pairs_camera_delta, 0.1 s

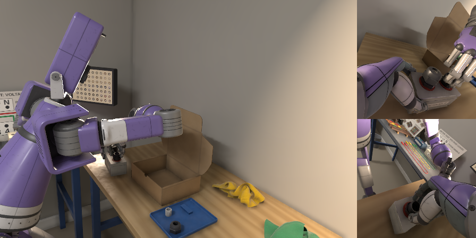R -293 165 1233, -6 96 28, -92 -16 36, 34, tips 15 22 124, 24 72 126, 6 71 125, -10 40 61. L -336 187 1323, 34 76 -56, -89 8 -44, 70, tips 15 -5 125, 24 -90 126, 6 -90 125, -10 -43 55. Base. Camera 626, 6 -96 -29

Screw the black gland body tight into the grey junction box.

R: position x=+0 y=+0 z=+1 rotation rx=+1.8 ry=-25.5 rz=-7.7 thumb thumb_x=+0 thumb_y=+0 thumb_z=+0 index index_x=+0 index_y=+0 index_z=+0 middle middle_x=+0 middle_y=+0 middle_z=+0 ring ring_x=+0 ring_y=+0 ring_z=+3 | L: position x=+0 y=+0 z=+0 rotation rx=-0.1 ry=-0.1 rz=+0.1 grip=-15 thumb thumb_x=+2 thumb_y=-31 thumb_z=-3 index index_x=-1 index_y=+15 index_z=+0 middle middle_x=+0 middle_y=+16 middle_z=-2 ring ring_x=+0 ring_y=+0 ring_z=+0 | base forward=+0 left=+0 turn_left=+0.0
